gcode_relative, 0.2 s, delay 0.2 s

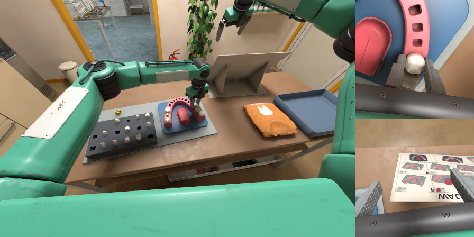R 821 -309 341, 42 -4 -91, 23 -96 15, 110. L 600 -132 80, 1 0 -100, 49 -87 1, 29. Base. Camera 132 -7 550, 62 -4 -78, -6 -100 0

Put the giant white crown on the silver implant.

T2 G91 G1 X-1.8 Y2.0 Z-0.1 A0.0 B0.0 C0.0 S19.6
